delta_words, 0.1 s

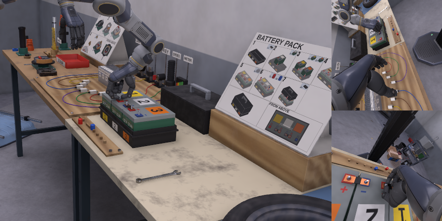R -142 431 1346, 0 100 0, -99 0 -16, 0, tips 17 35 105, 19 56 108, 7 43 71, -10 40 63, -21 39 57. L -395 283 1647, -19 97 18, -69 -26 67, 85, tips 15 3 124, 21 -97 125, 4 -97 125, -12 -98 122, -27 -94 107. Base. Camera 534, 2 32 95, 100 -6 0

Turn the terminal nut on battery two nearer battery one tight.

R right 2 down 1 near 1 cw 23 open 1t501504498i501493497m500500497r500500498l501500497 L near 1 open 1t500500499i500500500m500500500r500500500l499497499 B500500500
